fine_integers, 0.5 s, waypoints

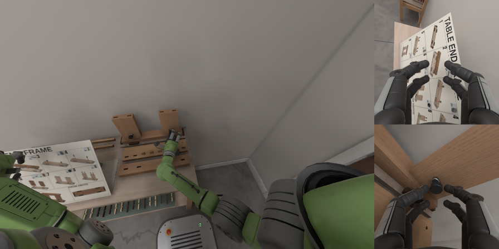R 578 -11 933, 95 -23 -18, 5 -49 87, 29, tips 18 -22 147, 18 23 147, -18 22 147, -18 -23 147. L 376 551 1131, 45 54 -71, 88 -13 46, 29, tips 18 23 147, 18 -23 147, -18 -23 147, -18 22 146. Base. Camera 109 -12 1550, 65 -12 -75, -17 -98 0
57792,-1079,93343,17799,8025,12771,2915,1847,-2238,14696,1842,2277,14655,-1842,2217,14668,-1842,-2255,14672,37603,55137,113090,-19970,-20315,-11719,2945,1841,2262,14671,1842,-2283,14655,-1842,-2279,14685,-1842,2226,14627,0,0,0

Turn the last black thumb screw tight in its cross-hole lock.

57841,-1285,93997,13649,9855,10344,2952,1847,-2238,14700,1842,2272,14691,-1842,2225,14673,-1842,-2213,14629,37597,55143,113088,-19958,-20306,-11734,2973,1820,2308,14680,1842,-2302,14710,-1842,-2220,14712,-1842,2210,14619,0,0,-1
